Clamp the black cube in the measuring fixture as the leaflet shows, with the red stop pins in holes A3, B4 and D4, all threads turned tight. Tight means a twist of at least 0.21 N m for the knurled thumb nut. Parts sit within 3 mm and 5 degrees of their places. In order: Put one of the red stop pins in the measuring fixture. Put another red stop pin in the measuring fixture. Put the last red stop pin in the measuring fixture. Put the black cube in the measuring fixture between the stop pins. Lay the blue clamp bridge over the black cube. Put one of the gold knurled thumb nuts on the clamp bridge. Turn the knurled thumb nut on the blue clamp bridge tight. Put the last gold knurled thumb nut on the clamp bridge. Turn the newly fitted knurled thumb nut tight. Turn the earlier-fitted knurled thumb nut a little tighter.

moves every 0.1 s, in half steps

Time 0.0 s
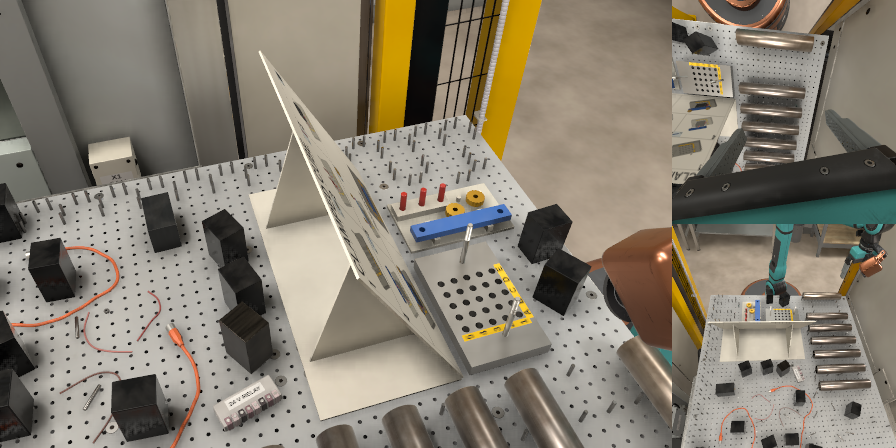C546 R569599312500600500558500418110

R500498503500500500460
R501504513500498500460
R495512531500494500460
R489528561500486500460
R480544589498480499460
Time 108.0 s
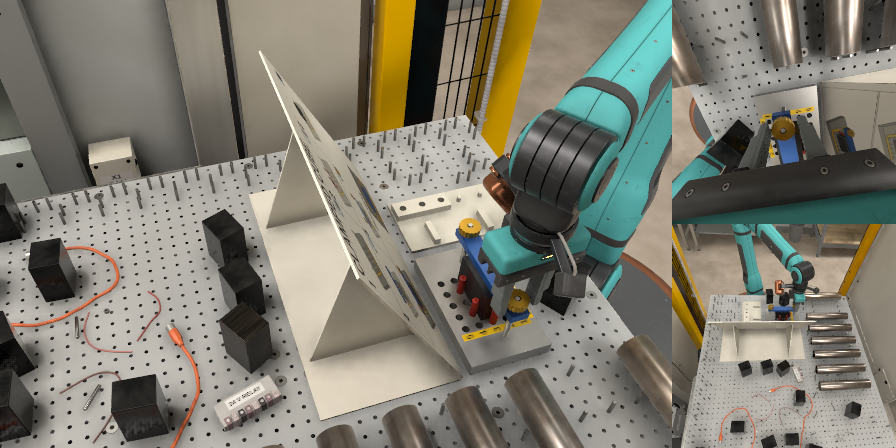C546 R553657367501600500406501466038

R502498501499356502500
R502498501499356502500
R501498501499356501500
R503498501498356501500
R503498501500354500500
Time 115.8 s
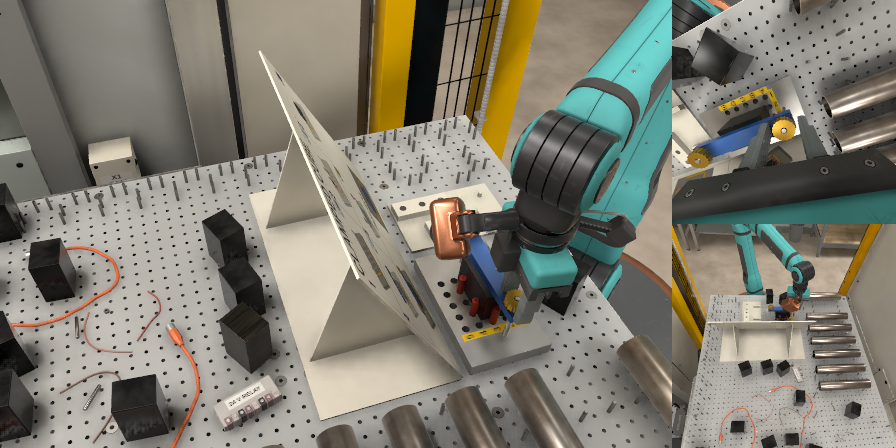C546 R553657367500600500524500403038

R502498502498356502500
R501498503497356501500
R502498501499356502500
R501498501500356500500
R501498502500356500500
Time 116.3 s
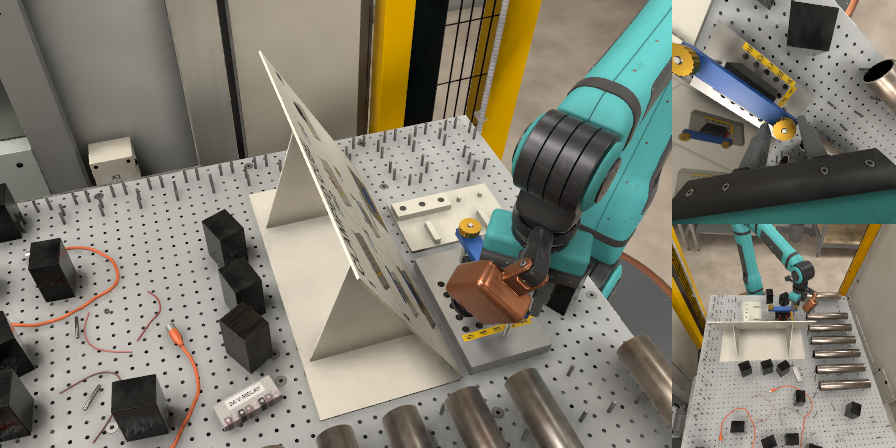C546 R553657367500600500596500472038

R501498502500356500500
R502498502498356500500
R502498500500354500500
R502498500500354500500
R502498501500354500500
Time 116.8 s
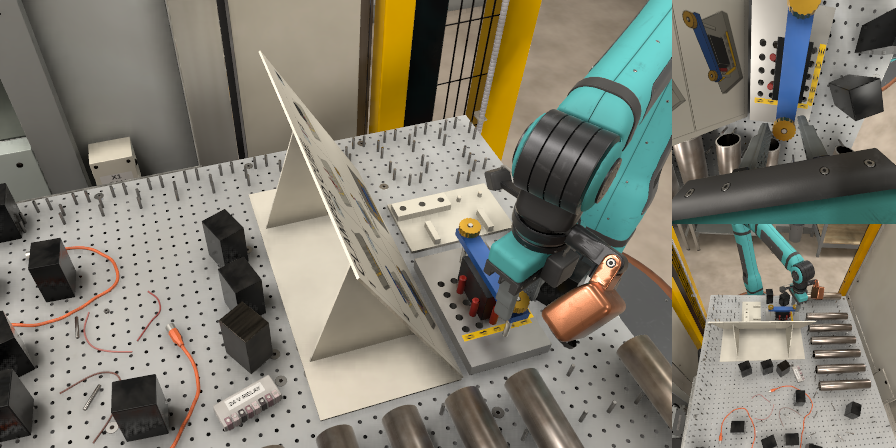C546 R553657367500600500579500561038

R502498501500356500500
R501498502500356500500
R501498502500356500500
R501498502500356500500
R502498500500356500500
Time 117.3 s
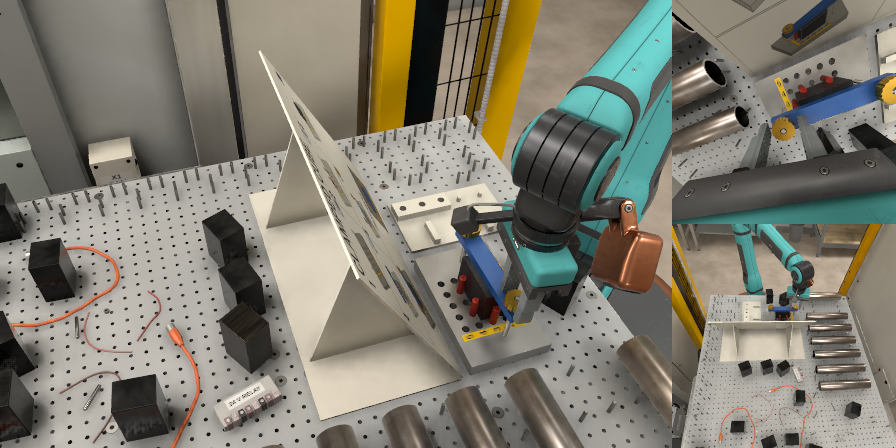C546 R553657367500600499476501597038

R502498500500380500500
R502498501500426500500
R502498501500468500500
hold
R502498501502500501462
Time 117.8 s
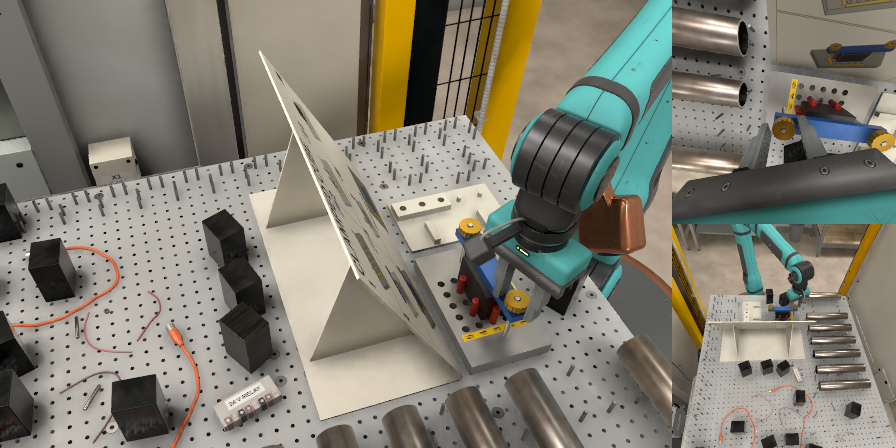C546 R553657367500600499438501578038

hold
hold
R502498501500500500500
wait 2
R502498501500546500500
R502498501500592500500
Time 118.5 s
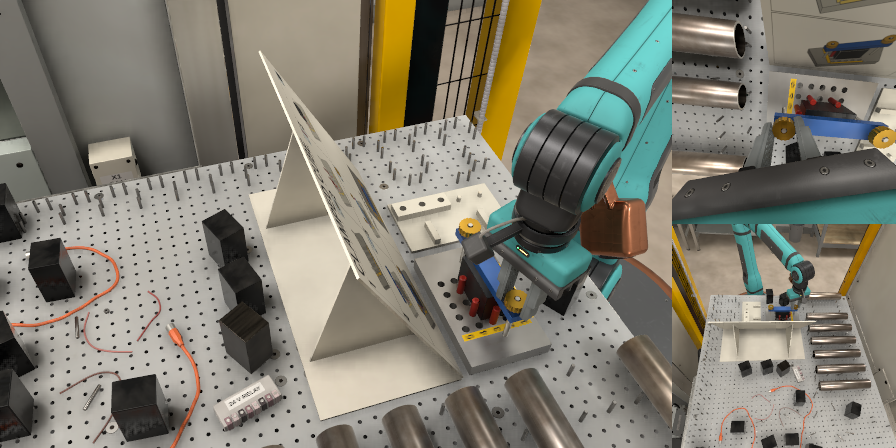C546 R554657367500600500447500585029

R500498503500632500500
R501498503500642500500
R501498502500644500500
R502498502500644500500
R500498502500644500500
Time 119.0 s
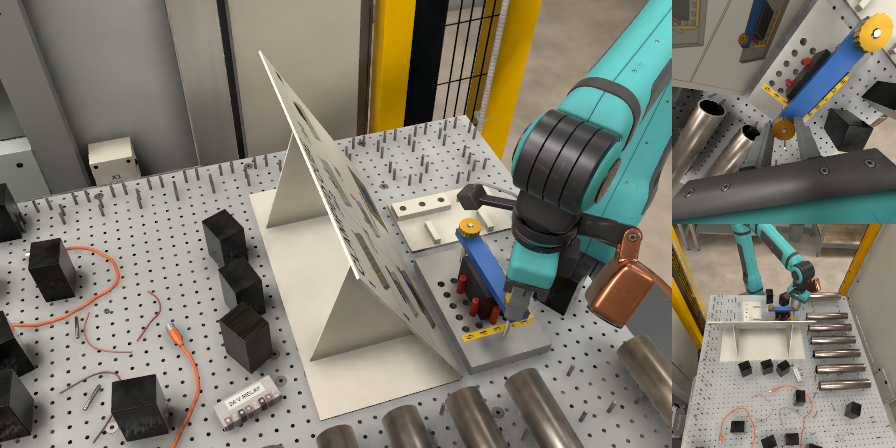C546 R553657367500600500544500590029

R501498502500644500500
R501498502500646500500
R501498501500646500500
R502498501500646500500
R501498503500644500500
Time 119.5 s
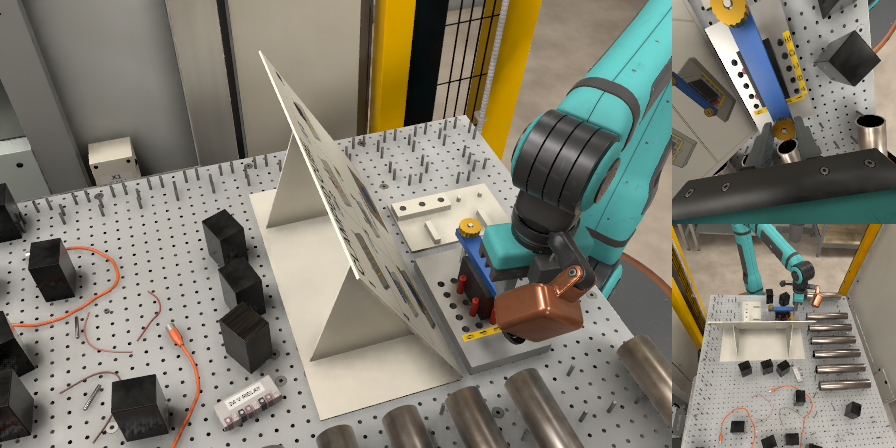C546 R554657367500600500600500506029

R500498502500644500500
R500498502500644500500
R501498502500644500500
R501498502500644500500
R501498502500644500500
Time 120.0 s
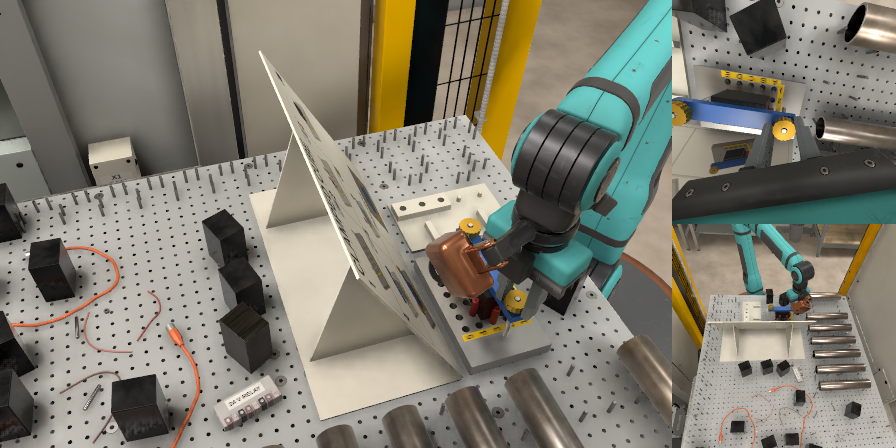C546 R554658367500600499564499423029

R502498501500644500500
R501498503500646500500
R499498502500646500500
R500498502500646500500
R500498502502644500500
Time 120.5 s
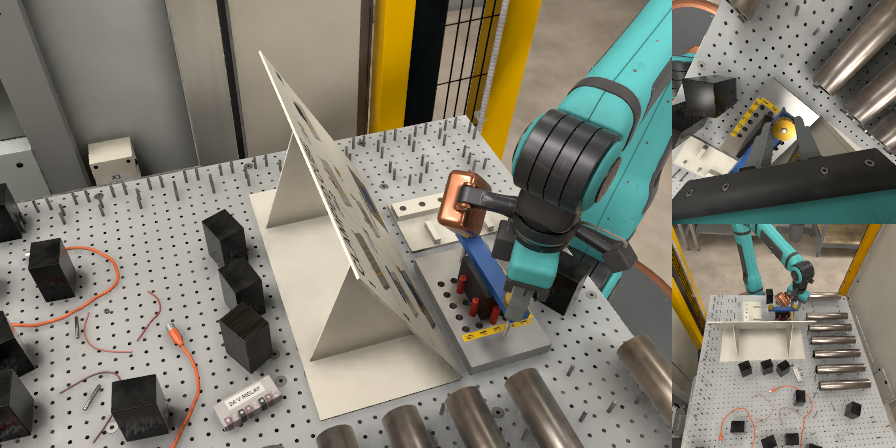C546 R554658367500600499455499411029

R501498502502644499500
R501498502501644497500
R500498503499644499500
R501496503501644498500
R501496503501644498500
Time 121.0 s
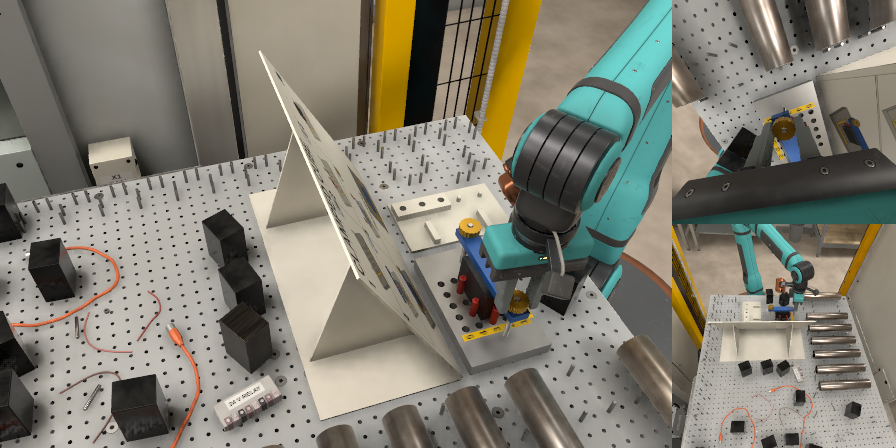C546 R554658367500600499401500483029

R500496502500638498500
R500496502500598500500
R500496502500554500500
hold
hold
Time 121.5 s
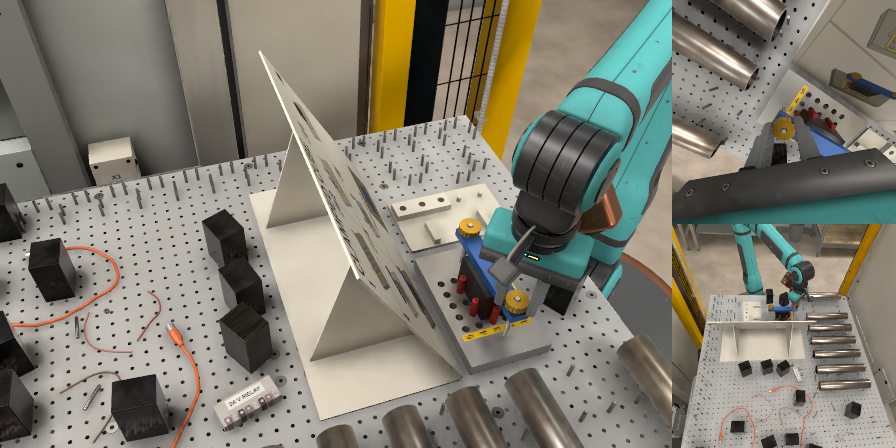C546 R554658367500600500411500546029

hold
hold
R501496502500452500510
R501496502500406500509
R501496502500366500500
R501498502500356500500
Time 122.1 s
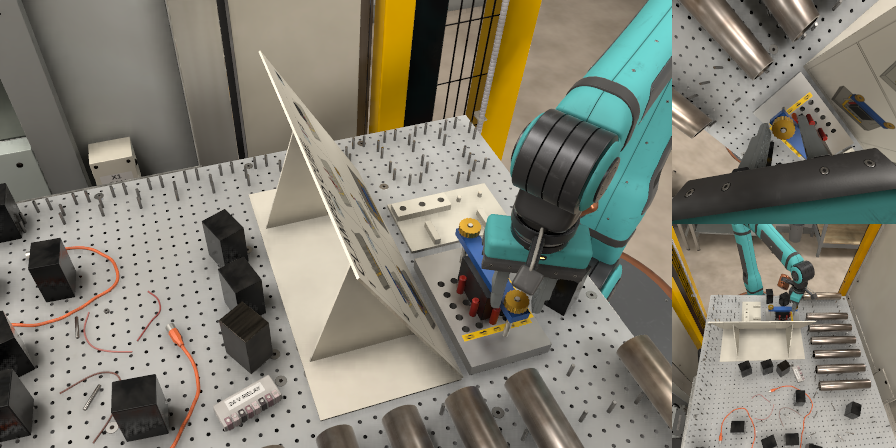C546 R553657367500600500400500508039

R502498502500356502500
R502498500500356502500
R502498501499356502500
R502498501500356500500
R501498501500356500500
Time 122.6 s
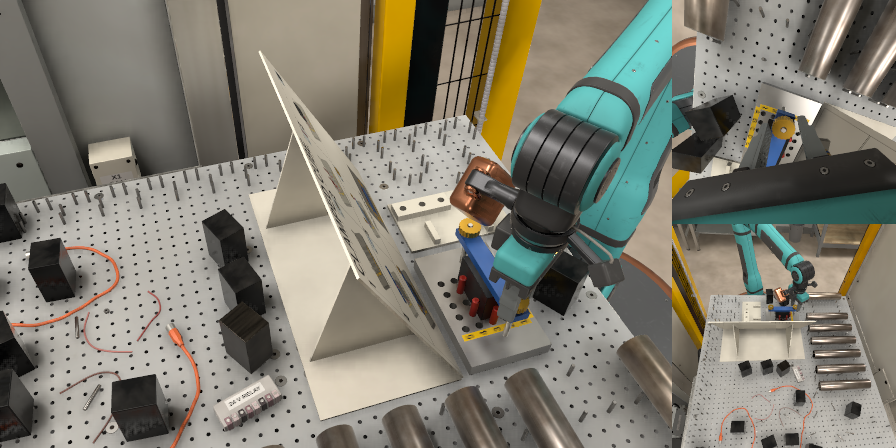C546 R553657367500600500444500417038

R501498502498356501500
R503498501498354501500
R502498502498354500500
R502498502500356502500
R502498500500356502500
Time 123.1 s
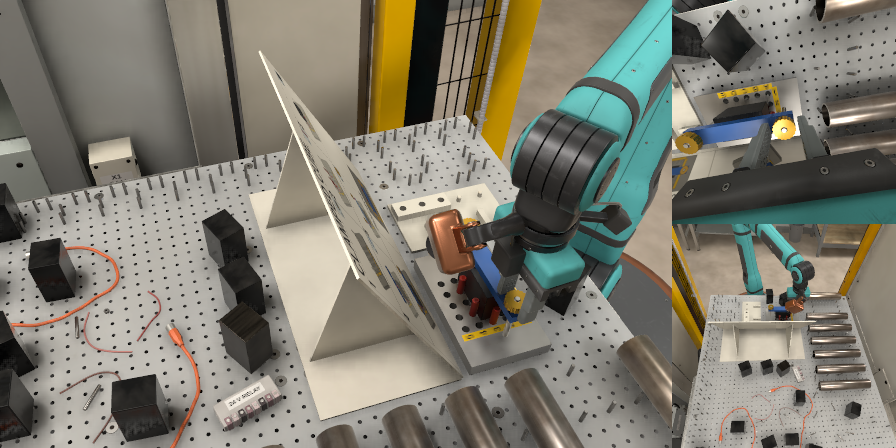C546 R553657367500600500544500410038

R502498501499356502500
R502498501500356500500
R501498502500356500500
R501498502500356500500
R502498501498356501500
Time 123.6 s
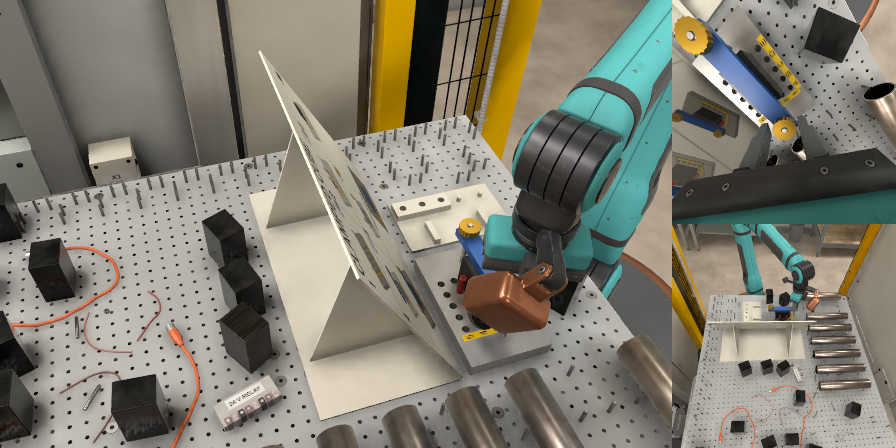C546 R553657367500600500598500482038

R502498502498356500500
R502498502500356500500
R502498501500354500500
R502500501500354500500
R501498501500356500500
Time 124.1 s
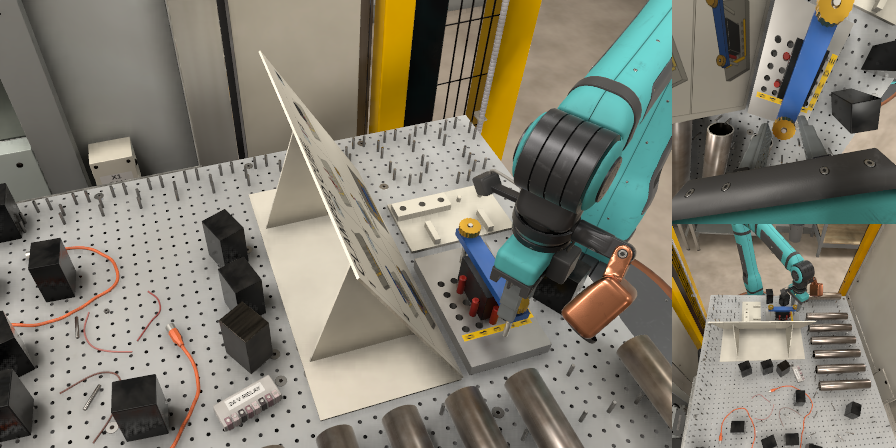C546 R554657367500600499556501583038

R501498502500356500500
R501498502502356499500
R500498500502356500500
R500498500500364500500
R502498500500402500500
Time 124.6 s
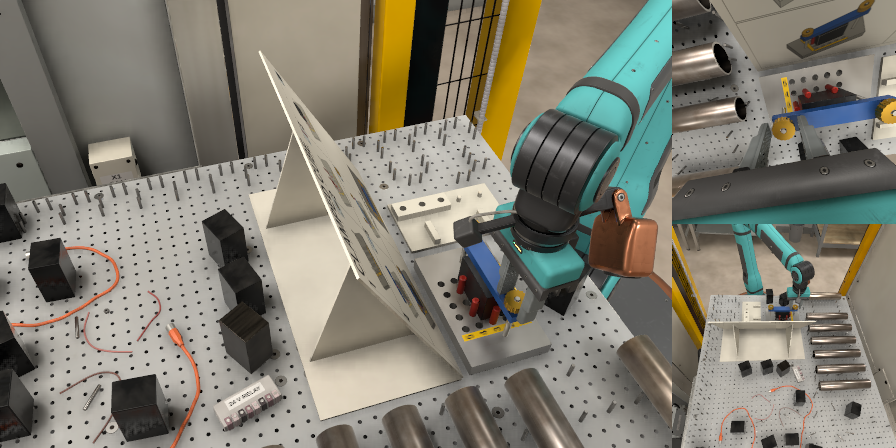C546 R553657367500600500458500591038

R502498501500446500500
hold
R502498501500496500462
hold
hold
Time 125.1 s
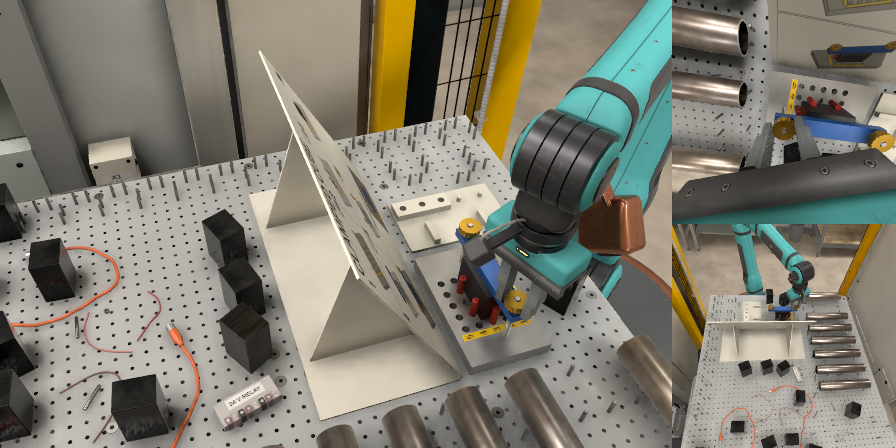C546 R553657367501600500437501578029

hold
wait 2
R502498501500548500500
R502498501500594500500
R500498503500632500500
R501498503500642500500
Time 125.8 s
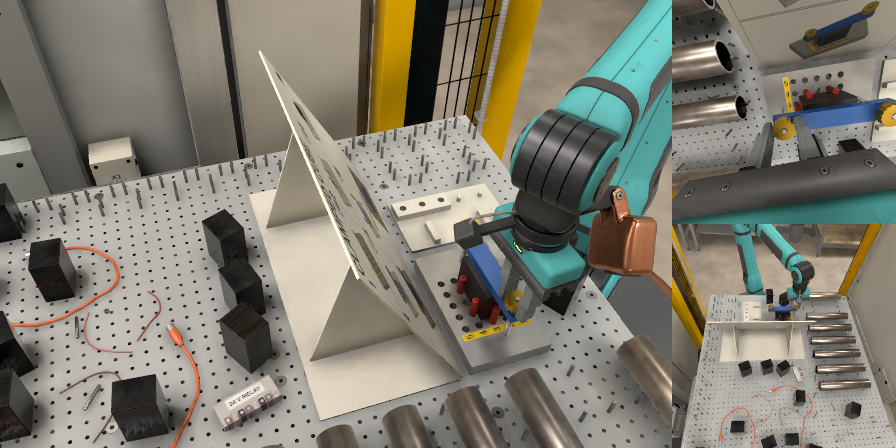C546 R553657367500600499474501596029

R501498502500644500500
R502498502500644500500
R502498502500644500500
R503498501502644499500
R501498502502646499500
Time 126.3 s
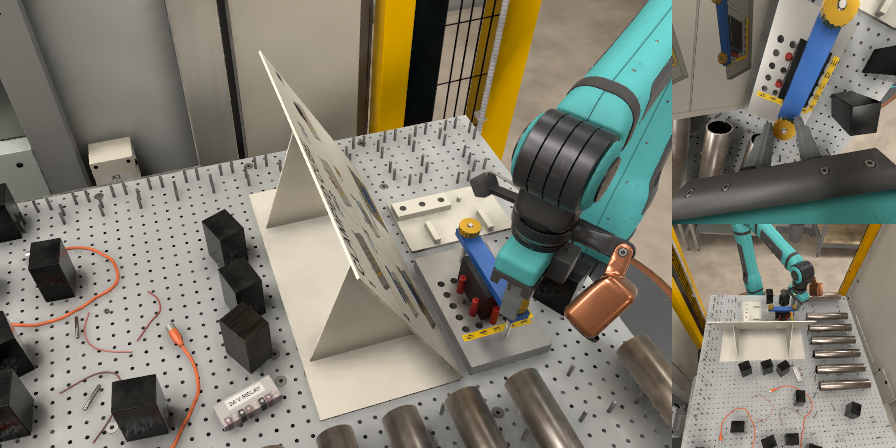C546 R553658367500600499570500572029

R501498501501646499500
R502498501500646500500
R502498501500644500500
R500498500500644500500
R500498500500644500500
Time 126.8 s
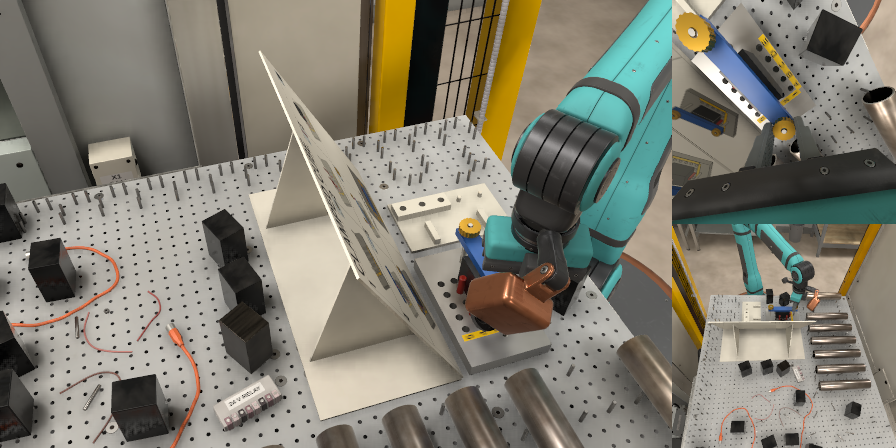C546 R554658367500600500597500475029

R500498500500644500500
R500498500500646500500
R501498502500646500500
R502498501500646500500
R501498503500646500500
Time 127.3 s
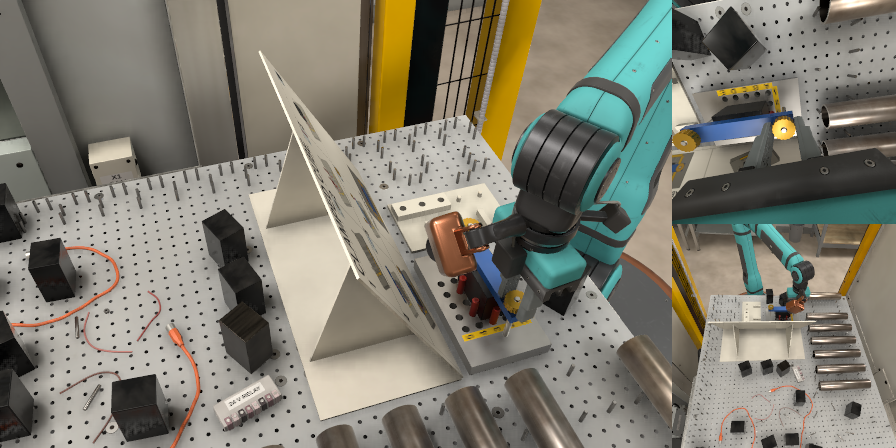C546 R553658367500600500528500404030

R501498502500646500500
R502498502500646500500
R502498502500638498500
R503498501499600498500
hold
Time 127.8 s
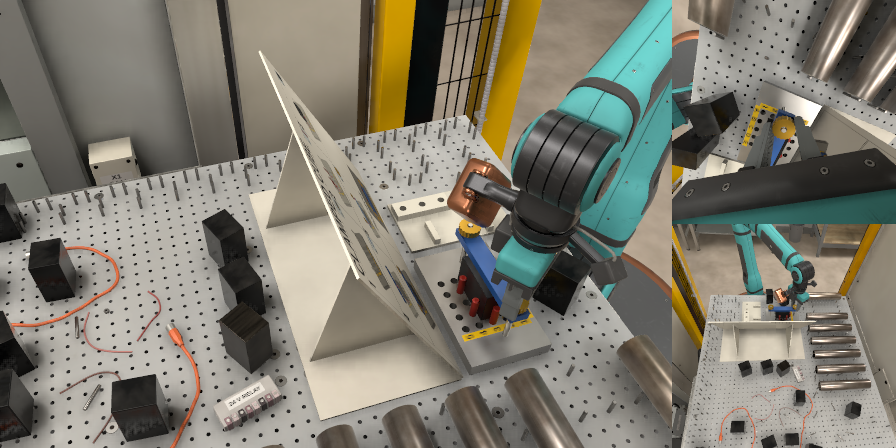C546 R553658367500600500435500424030

hold
hold
hold
R501498501500536500500
R501498501500568500500
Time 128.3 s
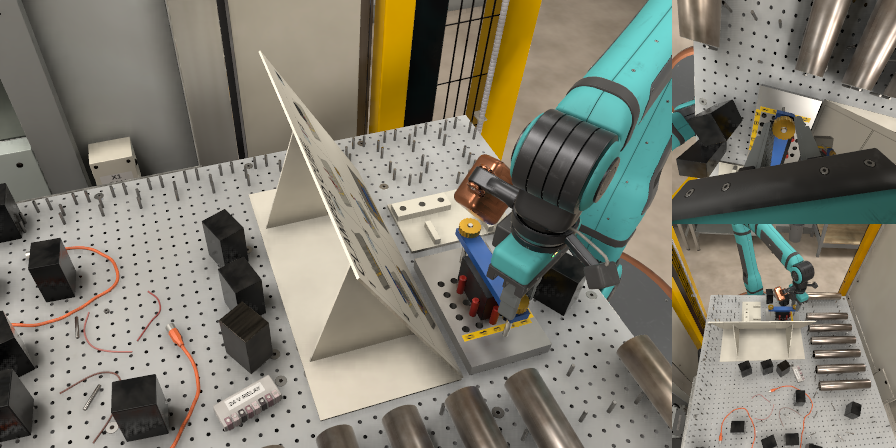C546 R553658367500600499427500431030

R501498501500596500500
R502498501500596500500
R502498501500570500500
hold
R502498500500514500500
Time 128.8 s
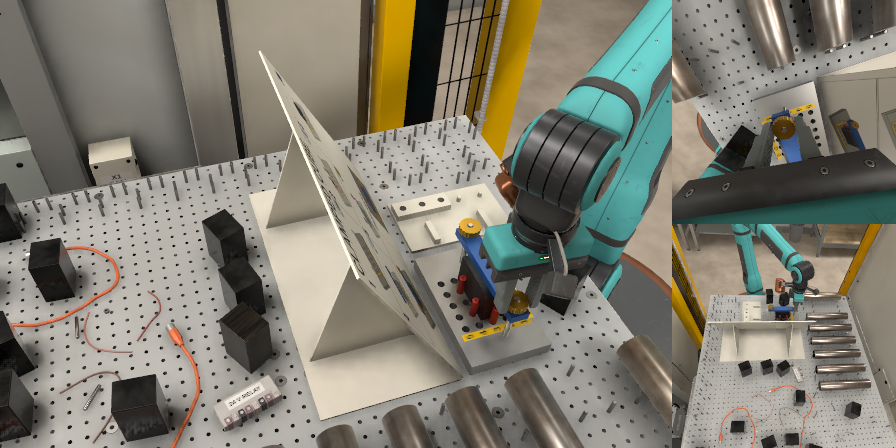C546 R554658367500600499402500479030

hold
hold
hold
R500498500500534500500
R500498500500566500500
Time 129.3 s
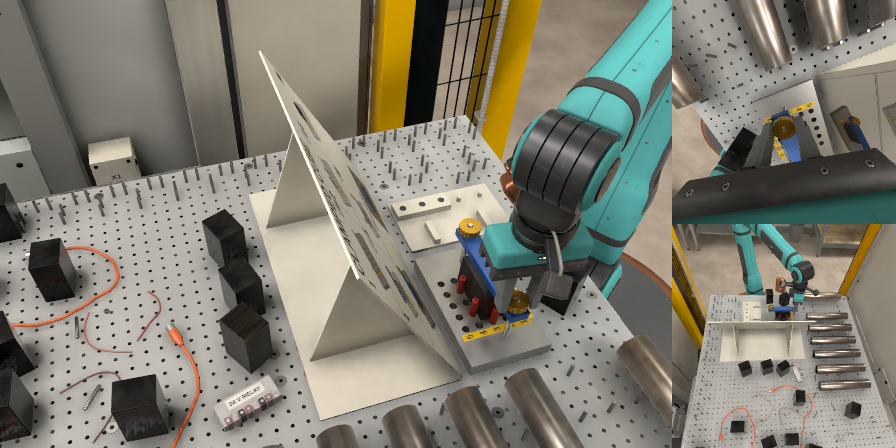C546 R554658367500600500400500490029

R500498502500594500500
R500498502500596500500
R500498502500572500500
hold
hold
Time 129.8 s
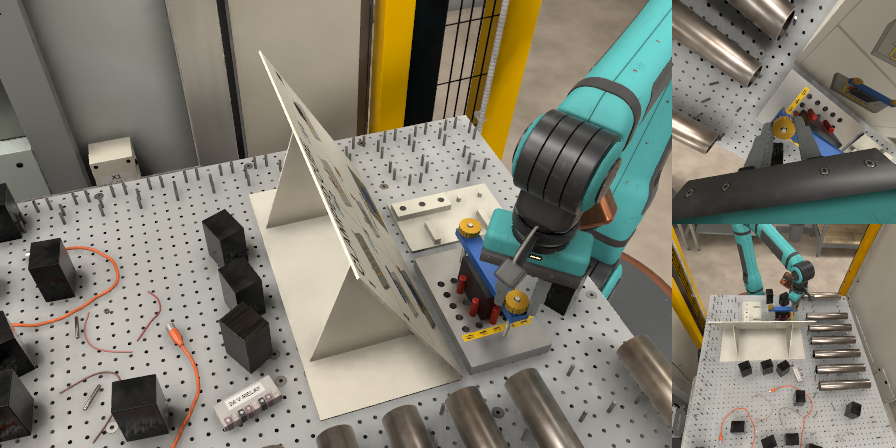C546 R554657367500600500408500539030

hold
hold
R501498502500500500510
R501498502500500500509
hold
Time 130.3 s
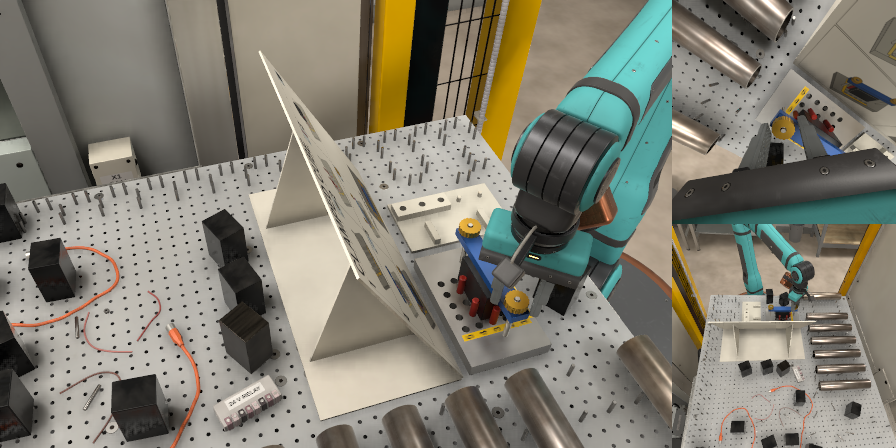C546 R553657367500600500409500540038

hold
R503498501500494500500
R503498501500454500500
R500498500500410500500
R500498500498372501500
R500498500498360500500
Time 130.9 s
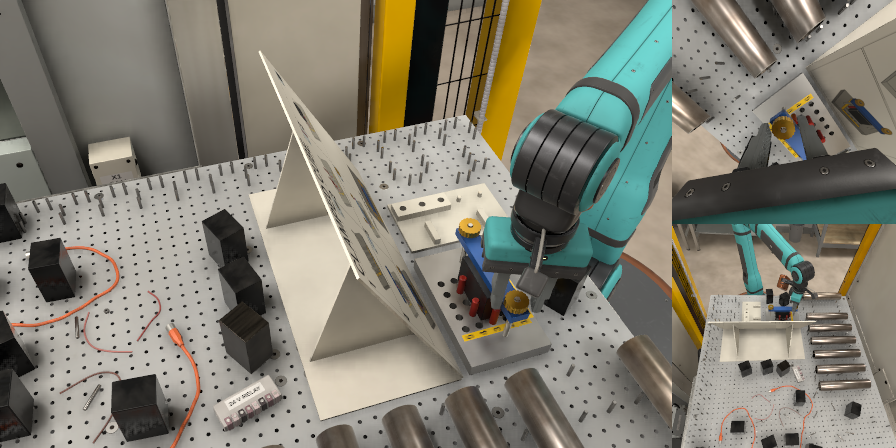C546 R553657367500600500400500502038

R502498502500356502500
R502498502500356502500
R502498501499354502500
R502498501499354502500
R501498501499356501500
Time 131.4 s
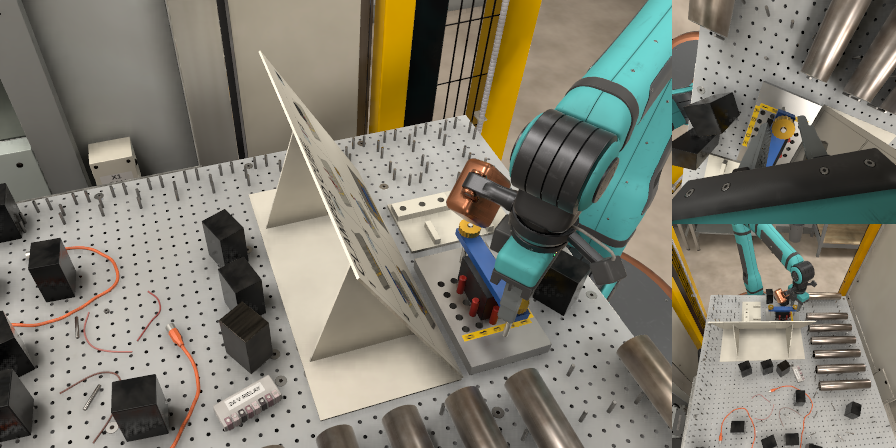C546 R553657367501600500449500414038

R504498502499356503500
R503498501501356502500
R502498502500356502500
R502498500500356500500
R502498501500356500500
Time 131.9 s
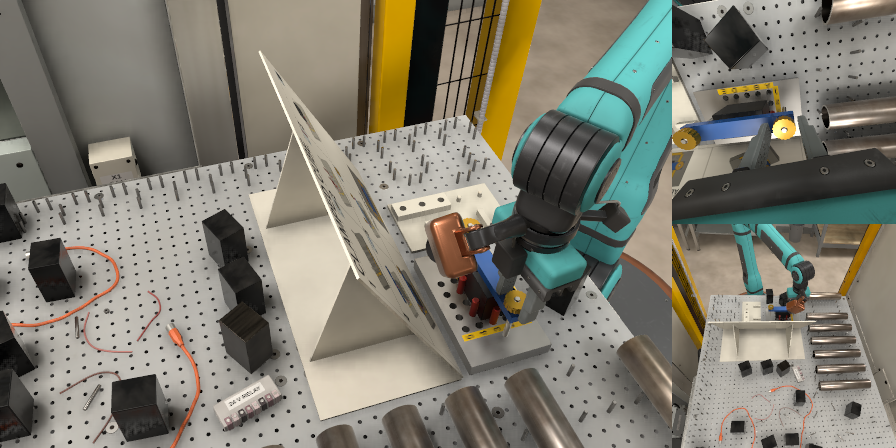C546 R553657367500600500548500412038

R502498501500356500500
R502498501499362502500
R501498502497402500500
R501498502497446499500
hold
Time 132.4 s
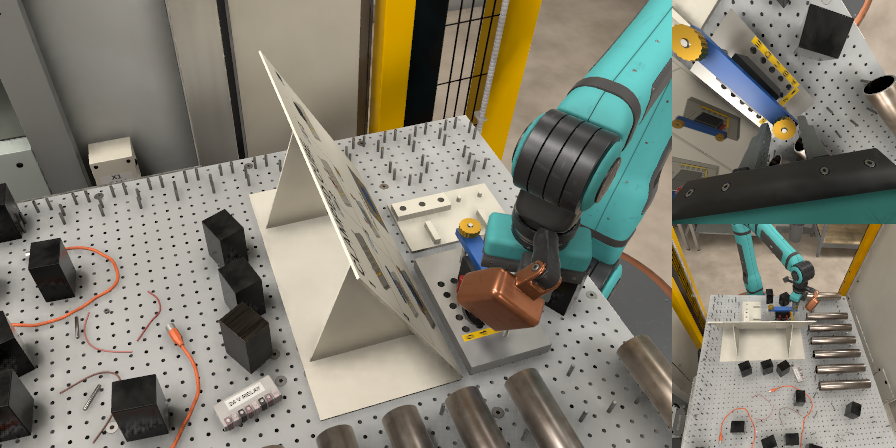C546 R553657367500600499597500478038

R502498501500498500462
R502498502
hold
hold
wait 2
R500498502500546500500
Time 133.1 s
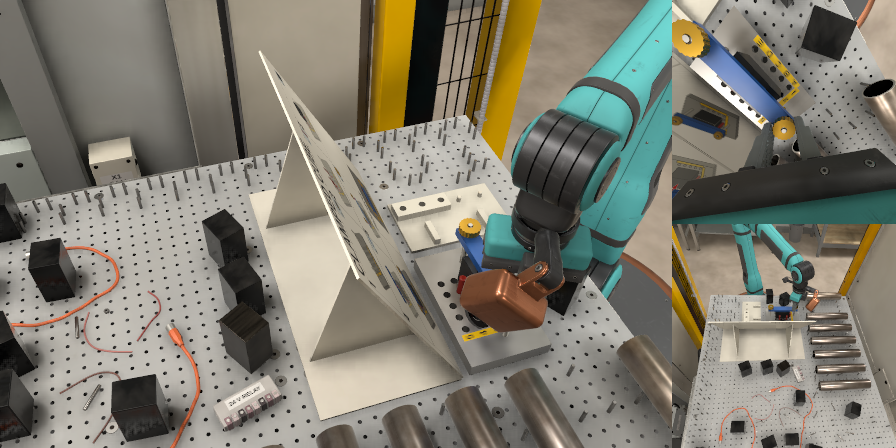C546 R554657367500600499598500479029

R500498502500592500500
R501498502500632500500
R501498502500642500500
R501498502500644500500
R501498501501638499500
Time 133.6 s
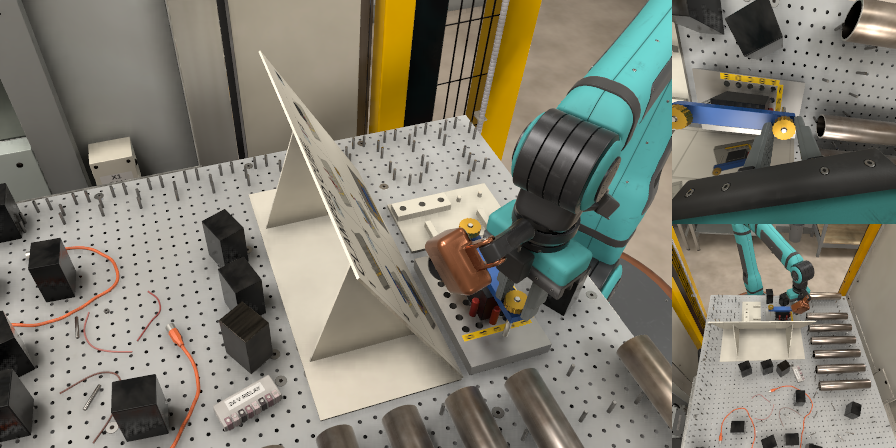C546 R554657367500600499561499421030

R501498503501600498500
hold
R502498502500518500500
hold
hold
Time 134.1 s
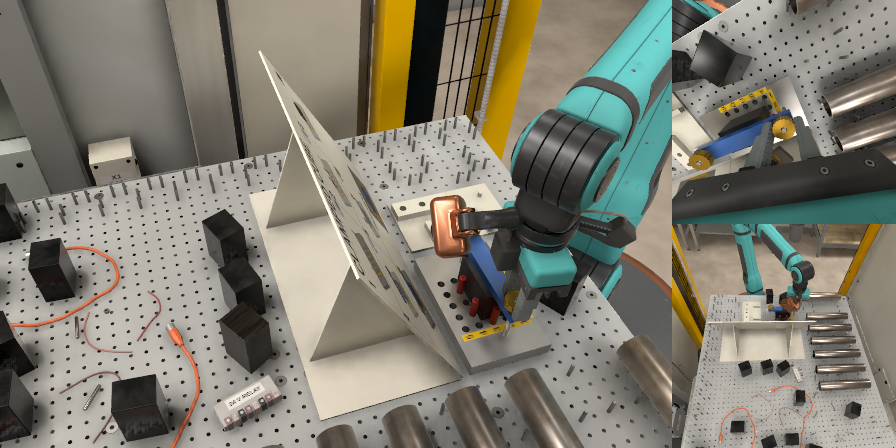C546 R553657367500600499511499401029

hold
R502498502500546500500
R502498502500592500500
R500498502500632500500
R500498502500642500500
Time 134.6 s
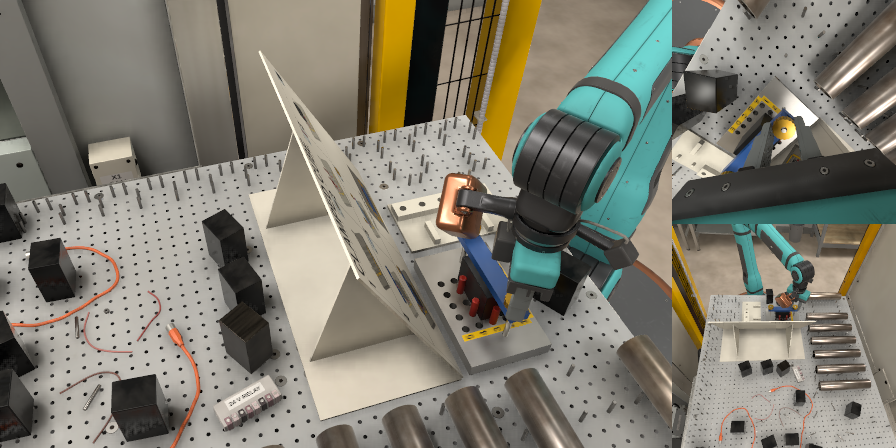C546 R553657367500600500462499408030

R501498502500644500500
R503498501500636500500
R501498502500598500500
R502498501498554499500
hold
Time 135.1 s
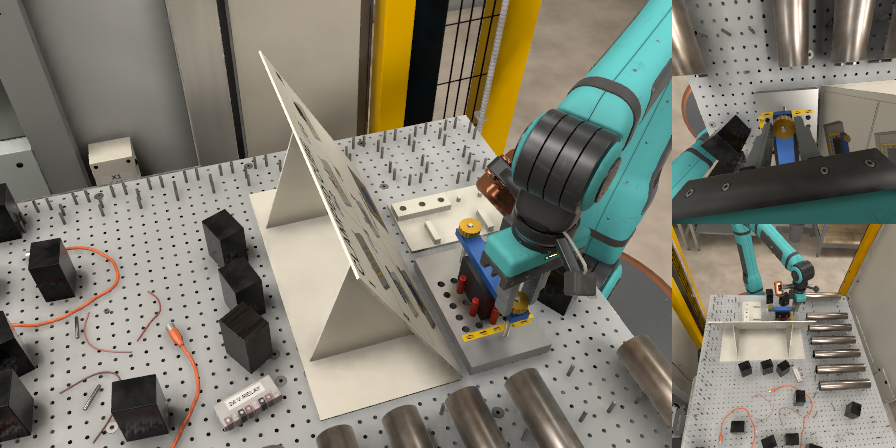C546 R553657367500600500410500457029

hold
hold
R502498501500536500500
R502498501500568500500
R502498501500596500500
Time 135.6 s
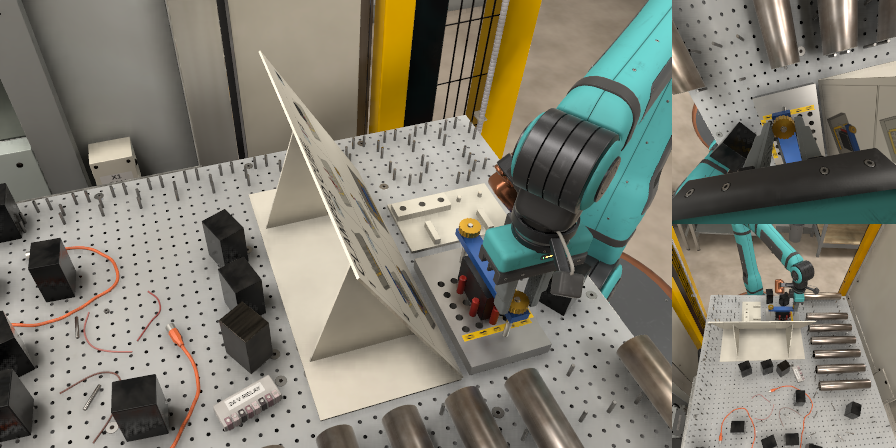C546 R553657367500600499402500478030

R502498501500598500500
R502498500500572500500
hold
hold
hold
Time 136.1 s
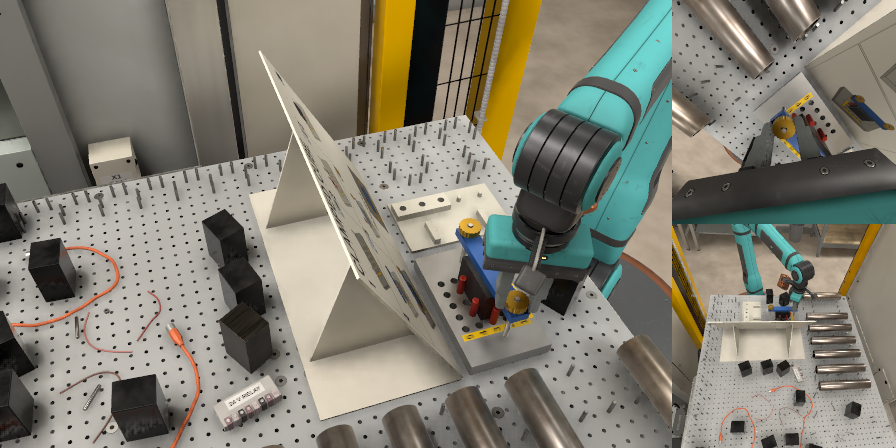C546 R554657367500600500401500516029

hold
R500498500500502500510
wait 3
R502498502
hold
hold
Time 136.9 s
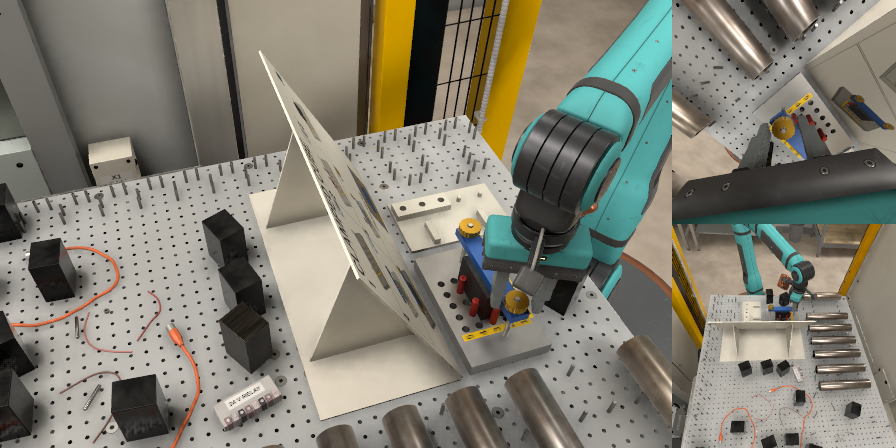C546 R553657367500600500401500517039

R502498502500460500500
R502498502500420500500
R502498502500386500500
R502498502500378500500
R502498502500376500500
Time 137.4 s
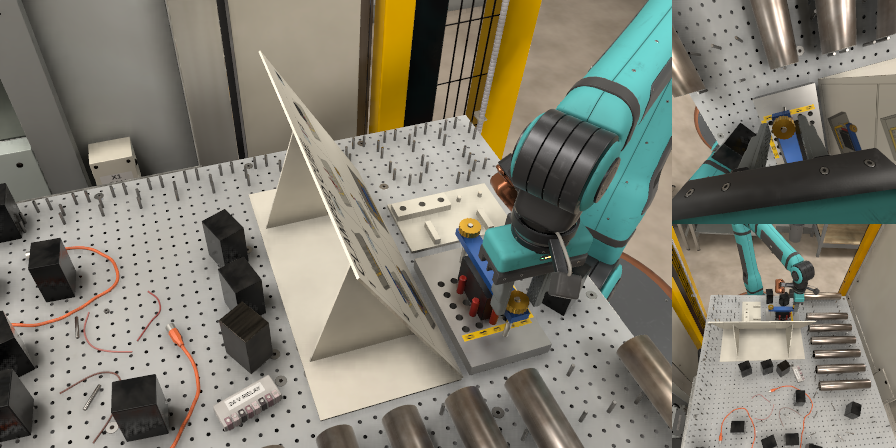C546 R553657367500600500403500474039

R502498501499376502500
R502498501499376502500
R502498501499376502500
R501498502500376500500
R501498502500376500500
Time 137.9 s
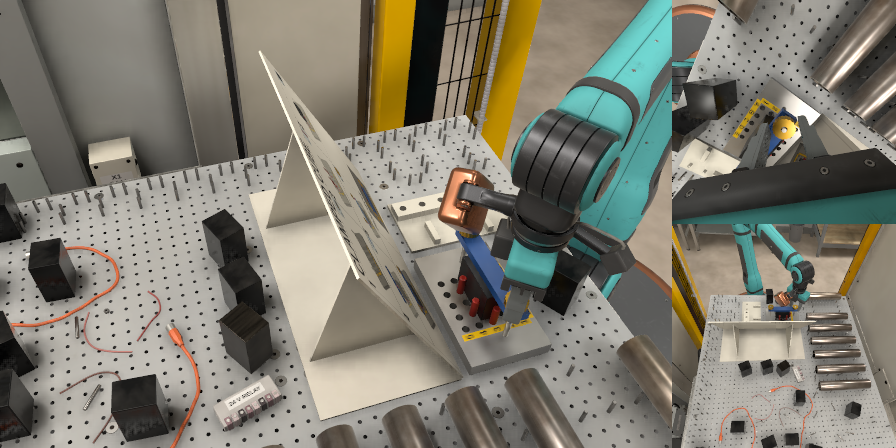C546 R553657367500600500469500405039

R501498502500376500500
R502498502498376502500
R502498500498376502500
R502498500498382501500
R502498501500416500500
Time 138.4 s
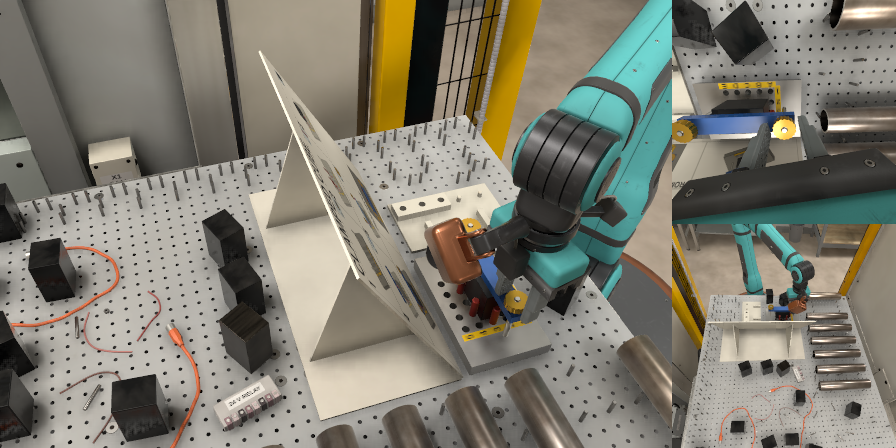C546 R553657367500600500547500412039

R502498501500454500500
hold
hold
hold
R501482501
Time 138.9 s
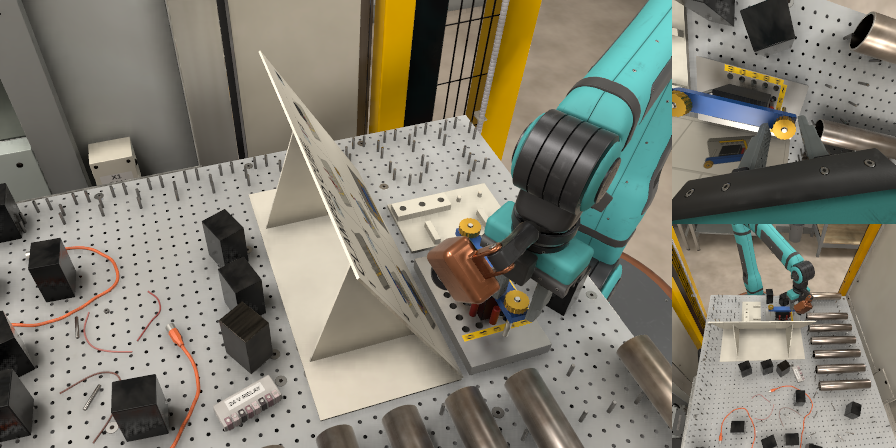C546 R553657367500600500570500429039

R501462501500498500500
R501446504500486500500
R499442510500470500500
R494456525500460500500
R489470542500454500500
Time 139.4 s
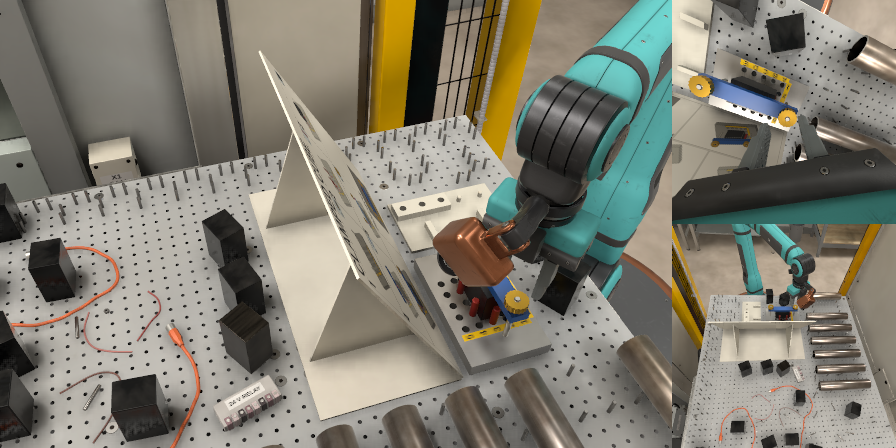C546 R553648369500600500581500441039

R486486557500454500500
R484494566500454500500
R482498568500454500500
R481498570500454500500
R481498569501454502500
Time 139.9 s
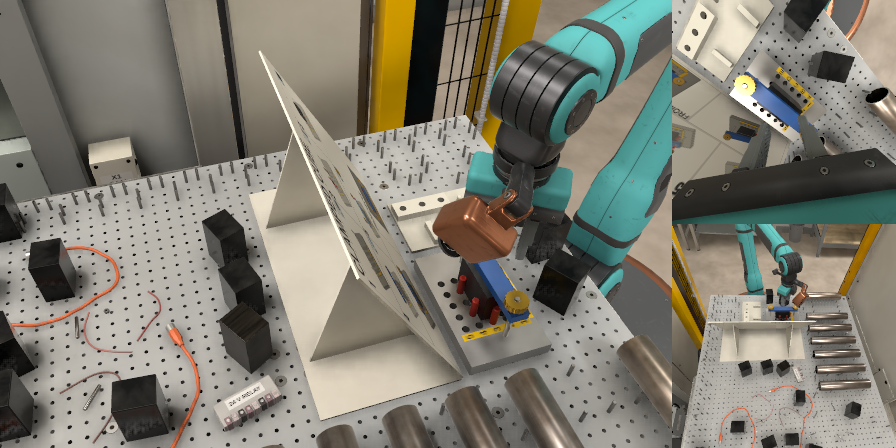C546 R549647382501600499596499471039

R481498570501454502500
R481498569501454502500
R481500567500454500500
R483508559500454500500
R487518547502454500500
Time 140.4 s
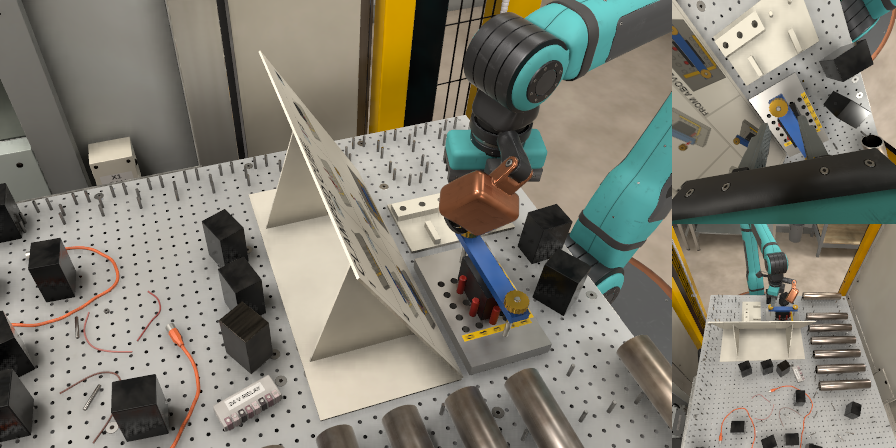C546 R545647395501600499600499501039

R492524530502462502500
R495524516502472502500
R499516508500484502500
hold
R502502502500498500500
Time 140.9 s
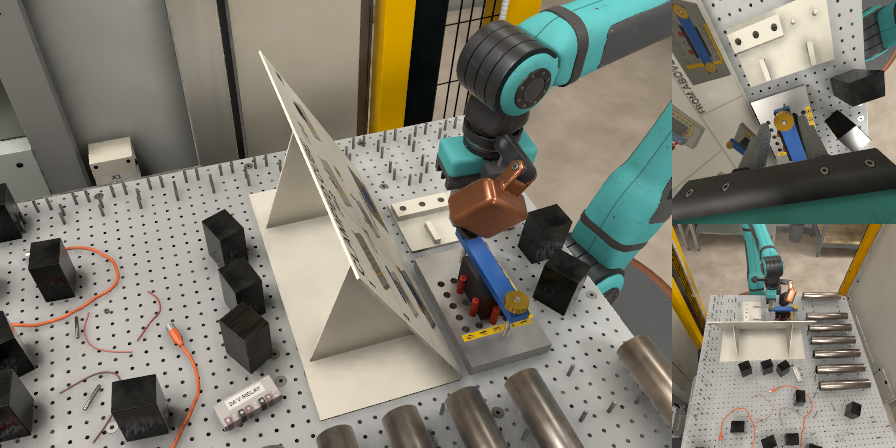C546 R544652399500600499598500521039

hold
hold
R500498500
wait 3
R502508500
R502520500
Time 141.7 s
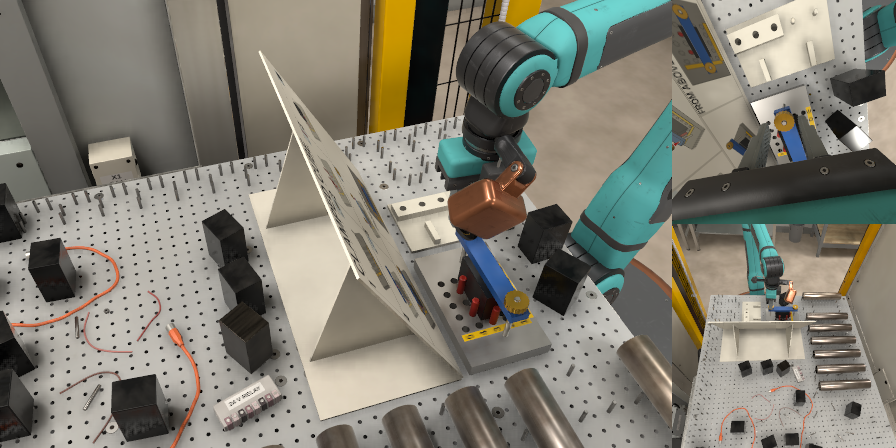C546 R544652399500600500598500521039

R502530500500502500500
R500532500
R500522500
hold
hold
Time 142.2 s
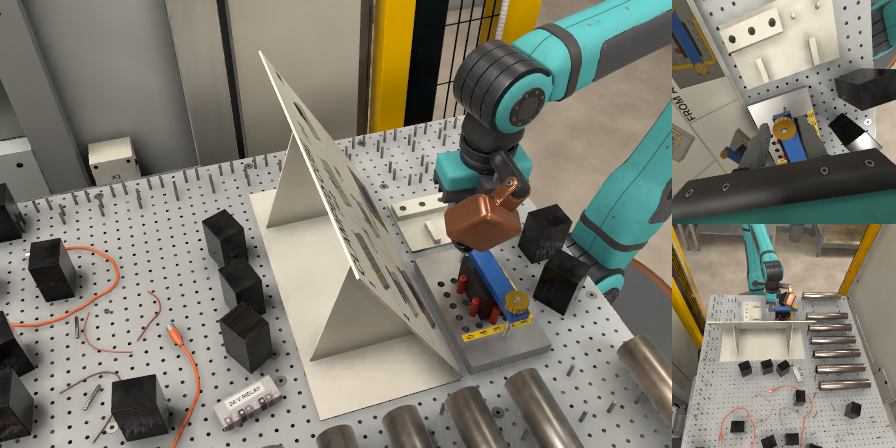C546 R544657399500600500598500520039

hold
R502500500500500500461
hold
hold
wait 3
R500498500500546500500
